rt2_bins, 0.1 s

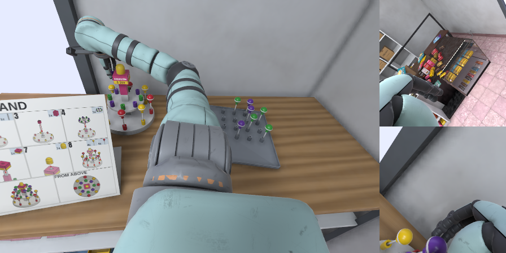R 369 -713 186, -5 -3 -100, 14 -99 2, 20, tips 13 22 104, 20 53 105, 6 55 105. L 416 292 456, 1 0 -100, -100 0 -1, 81, tips 13 10 103, 18 -89 104, 3 -90 105. Base. Head -85 44. Camera 44 -83 563, 0 -72 -69, -99 -9 9

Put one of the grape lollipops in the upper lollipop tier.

0 128 128 126 127 130 128 238 127 124 129 128 130 129 128 130 129 128 128 128 128 128 128 0 128 128 128 128 128 128 128 128 128 128 128 128 128 128
